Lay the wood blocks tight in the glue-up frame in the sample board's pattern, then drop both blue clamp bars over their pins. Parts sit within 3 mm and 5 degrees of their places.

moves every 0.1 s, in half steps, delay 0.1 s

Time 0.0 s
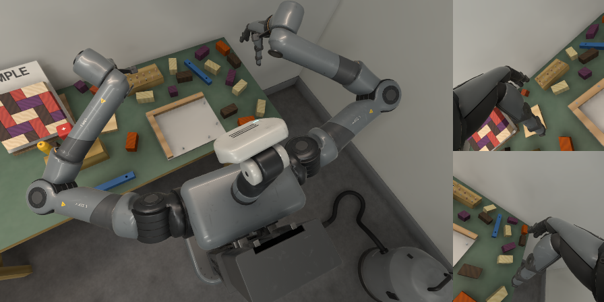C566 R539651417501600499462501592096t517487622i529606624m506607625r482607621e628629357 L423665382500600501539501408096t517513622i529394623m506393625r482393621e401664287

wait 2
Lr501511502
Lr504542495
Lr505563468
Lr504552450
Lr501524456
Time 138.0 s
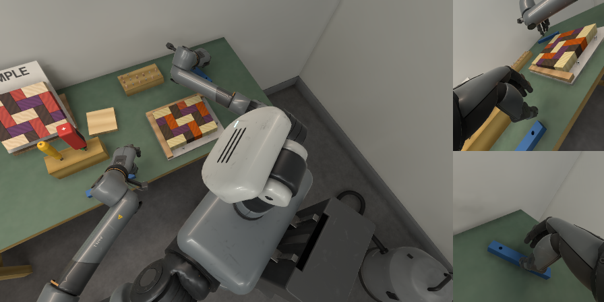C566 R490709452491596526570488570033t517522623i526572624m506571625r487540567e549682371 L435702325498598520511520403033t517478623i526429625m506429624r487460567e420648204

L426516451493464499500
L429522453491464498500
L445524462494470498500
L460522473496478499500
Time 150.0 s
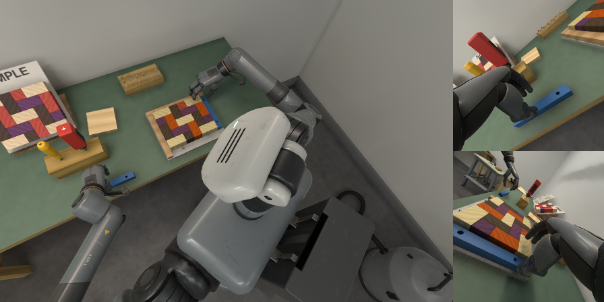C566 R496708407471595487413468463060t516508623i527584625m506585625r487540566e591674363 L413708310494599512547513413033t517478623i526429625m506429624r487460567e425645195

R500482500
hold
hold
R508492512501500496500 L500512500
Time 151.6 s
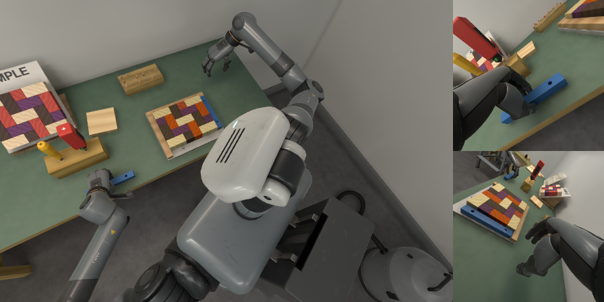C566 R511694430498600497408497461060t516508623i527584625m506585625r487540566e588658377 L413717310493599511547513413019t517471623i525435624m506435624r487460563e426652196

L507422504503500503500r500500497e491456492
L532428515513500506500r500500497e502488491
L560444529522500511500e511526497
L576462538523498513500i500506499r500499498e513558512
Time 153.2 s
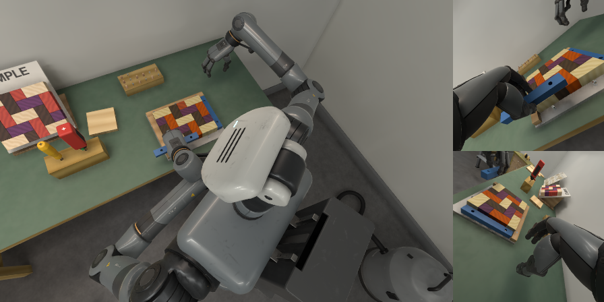C566 R511694430498600498408497461060t516508623i527584625m506585625r487540566e589658377 L476700346486596523547526416019t517471623i525435624m506435624r487458557e440685242

L573536544485500490500e552512571
L554530535488500492500
L537520522491500495500
L519510509
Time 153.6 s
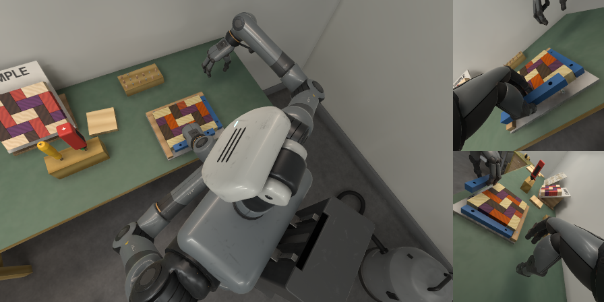C566 R511694430498600497408497461060t516508623i527584625m506585625r487540566e589658377 L490707354492599512549514414019t517471623i525435624m506435624r487458557e451688258

L504502501
hold
hold
hold
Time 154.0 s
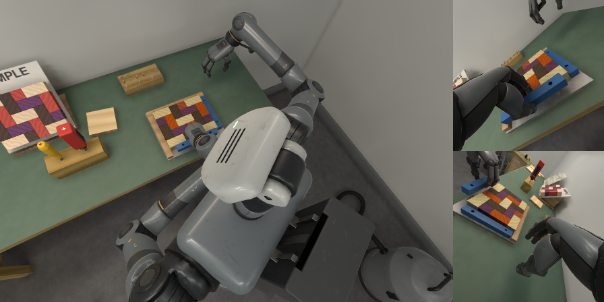C566 R511694430498600498408497461060t516508623i527584625m506585625r487540566e589658377 L492708355493599511549513414019t517471623i525435624m506435624r487458557e453688260

L496506507501502499500
L492510512501504499500
L493508507
hold
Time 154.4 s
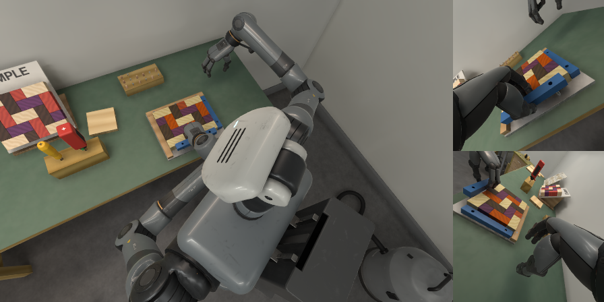C566 R511694430498600497408497461060t516508623i527584625m506585625r487540566e589658377 L491709357494599511548513413019t517471623i525435624m506435624r487458557e453688260

hold
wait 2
L501500499
L501502499t501492498i500504499m500503499r500499499
Lt500497500i500501500m500501500r500500499
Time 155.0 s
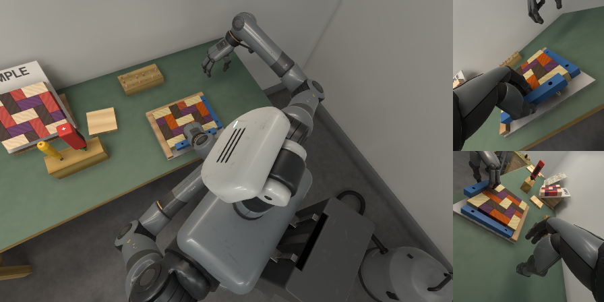C566 R511694430498600497408497461060t516508623i527584625m506585625r487540566e589658377 L491709357494599512547513413019t517471623i525435624m506435624r487458557e453688259

Lt500501500i500499500m500499500r500501500
Lt500501500i500499500m500499500r500501501
Lt500501500i500498500m500499500
Li500499500m500499500
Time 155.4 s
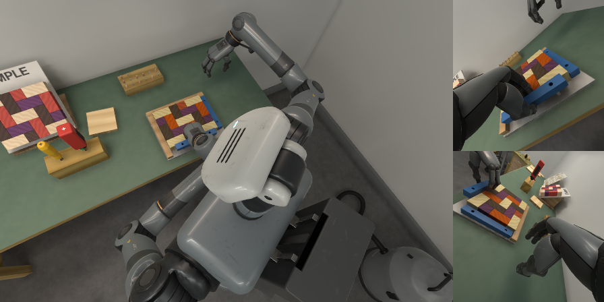C566 R511694430498600497408497461060t516508623i527584625m506585625r487540566e589658377 L491710357494599512547513413022t517473623i525434624m506434624r487458557e453688259

Lt500501500i500499500r500500502
Li500499500m500499500r500501505
Lt500501500m500499500r500502506
Li500499500r500501506
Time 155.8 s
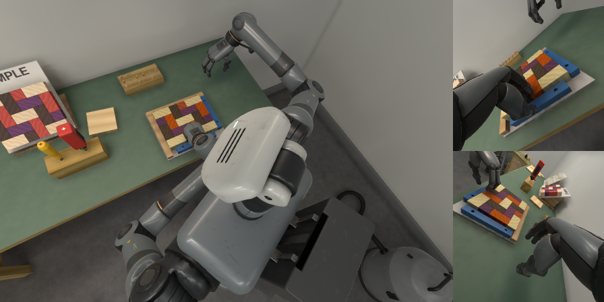C566 R511694430498600497408497461060t516508623i527584625m506585625r487540566e589658377 L491710357494599512547513413024t516474623i525433624m506433624r487459561e453688259

Lr500500504
Lr500500503
hold
Lt500501500
hold
L500496500t500502500i500499500m500498500
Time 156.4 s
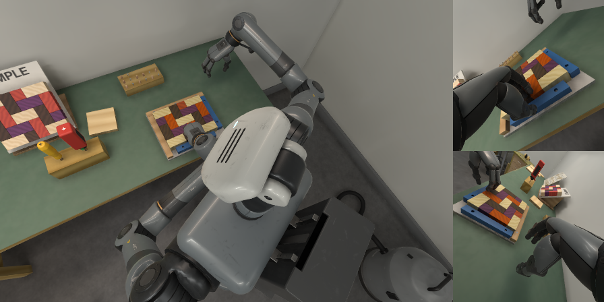C566 R511694430498600497408497461060t516508623i527584625m506585625r487540566e589658377 L491710357494599512547513413025t516474623i525432624m506432624r487460566e453688259

L499482499
L493468496497500500500t500503500i500497500m500497500
L465468479488502495500t501508500i501492500m500492500
L435474461480506490500t501513500i501487500m500487500e466492469
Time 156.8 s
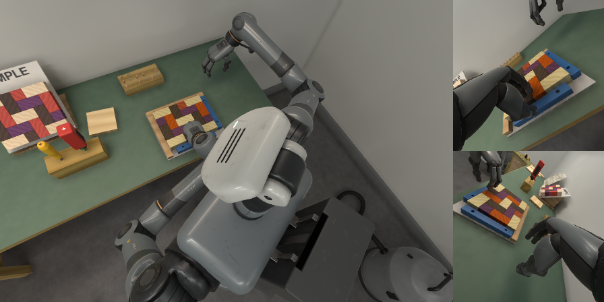C566 R511694430498600497408497461060t516508623i527584625m506585625r487540566e589658377 L490706356494599511548512413029t516476623i526431625m506430624r487460566e452688260

L418484451478508489500t500513500i501487500m500487500e456490456
L413490447480508490500
L413492444481508491500
L412492443484508494500
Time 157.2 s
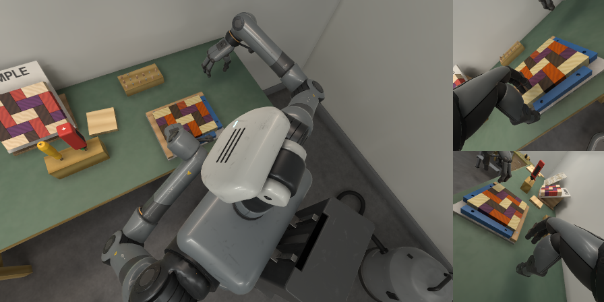C566 R511694430498600497408497461060t516508623i527584625m506585625r487540566e589658377 L474702346502600496543495410056t517490624i527417625m506416624r487460566e444686251

L410494444488508495500
L413494444491508498500
L413492444494508498500
L413494444496508499500
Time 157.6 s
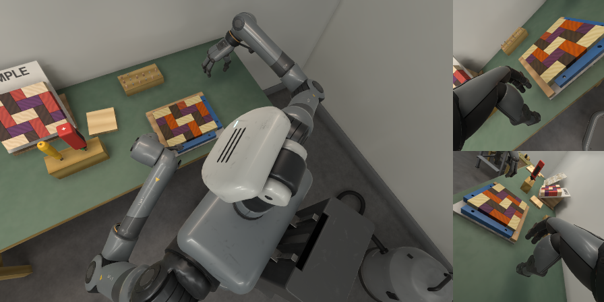C566 R511694430498600497408497461060t516508623i527584625m506585625r487540566e589658377 L454700333505599486537485408059t516491623i527416625m506415624r487460566e437683236

L413492444499508501500e479472425
L413492441503508503500
L413494441506508502500
L413494441506508502500
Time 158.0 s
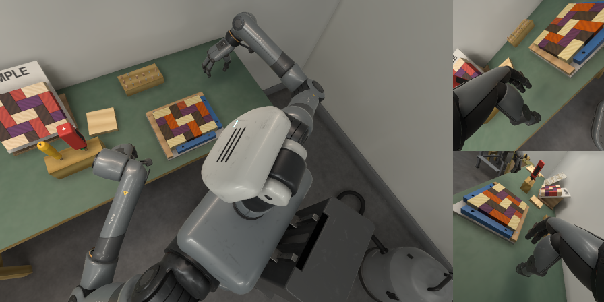C566 R511694430498600497408497461060t516508623i527584625m506585625r487540566e589658377 L435698320504599486531485406059t516491623i527416625m506415624r487460566e433678219

L414492440507508501500
L414492440509508502500
L414494443510508504500
L413494441513508503500
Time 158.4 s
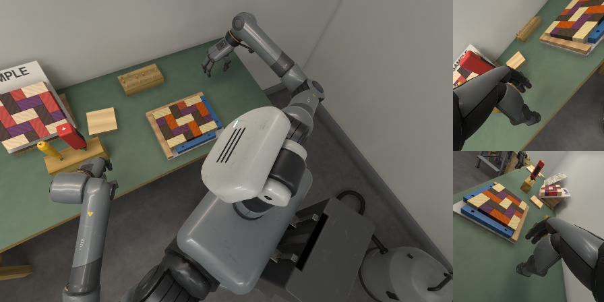C566 R511694430498600497408497461060t516508623i527584625m506585625r487540566e588658377 L415697307502600492525491403059t516491623i527416625m506415624r487460566e434672203

L414494440513508503500
L419494444513508503500
L435494456509506502500
L457496470506504502500
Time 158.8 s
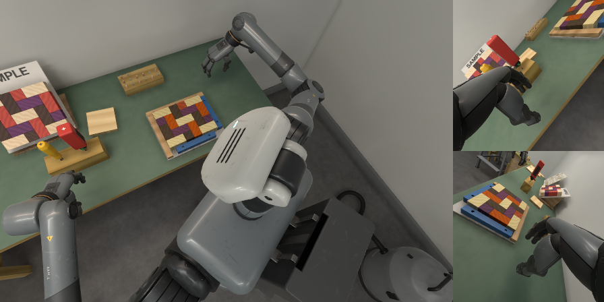C566 R511694430498600497408497461060t516508623i527584625m506585625r487540566e588658377 L397695295499600502518502402059t516491623i527416625m506415624r487460566e438666191

L478498486
hold
hold
hold
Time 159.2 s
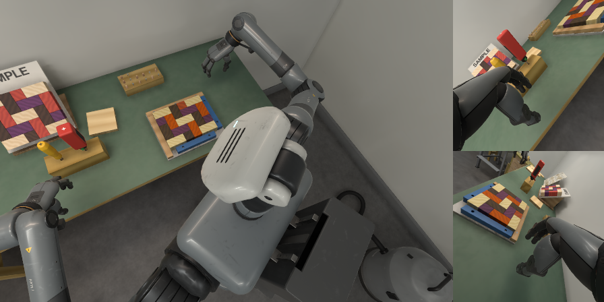C566 R511694430498600497408497461060t516508623i527584625m506585625r487540566e589658377 L390694291498600505516505401059t516491623i527416625m506415624r487460566e439665190

hold
hold
hold
hold
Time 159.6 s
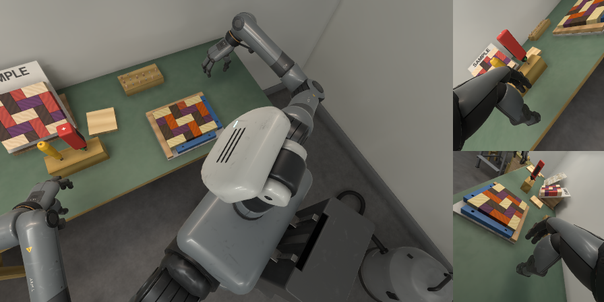C566 R511694430498600497408497461060t516508623i527584625m506585625r487540566e589658377 L390695291498600504517505401059t516491623i527416625m506415624r487460566e438665190

hold
hold
hold
hold
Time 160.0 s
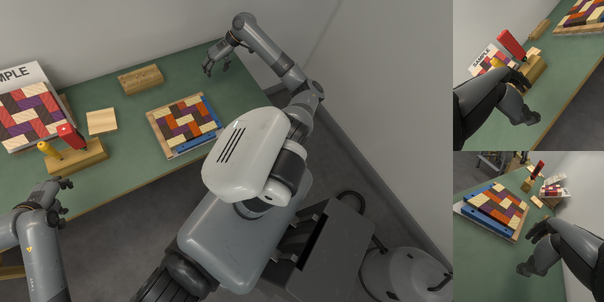C566 R511694430498600497408497461060t516508623i527584625m506585625r487540566e589658377 L390695291498600504517505401059t516491623i527416625m506415624r487460566e438665190

done
